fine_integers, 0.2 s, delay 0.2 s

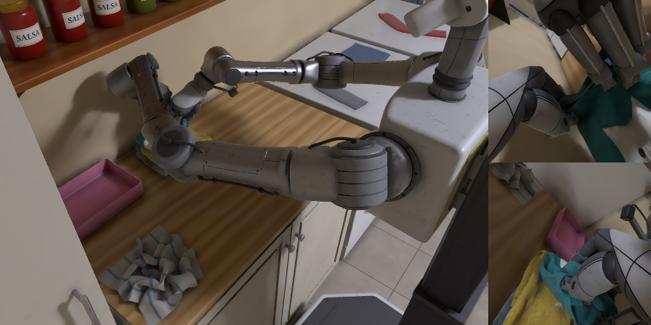R 723 139 143, 31 10 -95, 2 99 11, 3, tips 18 45 133, 20 64 135, 7 63 135, -11 58 131. L 834 138 142, 31 -9 -95, 2 100 -9, 0, tips 18 -47 132, 20 -65 136, 7 -63 135, -11 -56 132. Base. Camera -123 761 915, 51 -54 -67, -73 -68 0
72318,13931,14328,546,28259,1501,298,1768,4458,13278,1958,6432,13545,663,6318,13542,-1117,5823,13147,83428,13775,14232,16,28195,-1273,35,1821,-4743,13211,2016,-6535,13578,688,-6262,13532,-1113,-5648,13152,0,0,0

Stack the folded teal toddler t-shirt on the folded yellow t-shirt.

72264,12654,12713,536,28547,1430,0,2170,7759,11556,2144,4190,12592,612,5139,12968,-1115,5818,13168,83442,12425,12617,171,28374,-774,0,2225,-7760,11497,2122,-4014,12510,622,-5150,13006,-1114,-5642,13154,-3,-5,0
